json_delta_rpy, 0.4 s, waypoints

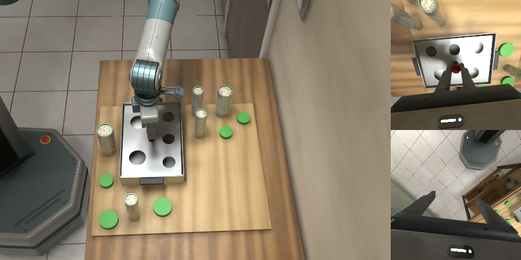R 441 -280 321, 0 0 -100, 0 100 0, 128. L 545 351 111, 1 0 -100, 81 -59 0, 27. Base. Camera 1124 -74 1252, -37 39 -85, 68 73 4

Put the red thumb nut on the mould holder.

{"right": {"position": {"x": 0.1, "y": 0.0, "z": 0.1}, "rotation": {"roll": 0.0, "pitch": 0.1, "yaw": 0.0}}, "left": {"position": {"x": -0.1, "y": -0.2, "z": -0.8}, "rotation": {"roll": 0.3, "pitch": 0.5, "yaw": -59.6}, "grip": 0.16}, "base": {"forward": 0.1, "left": -0.1, "turn_left": 0.0}}
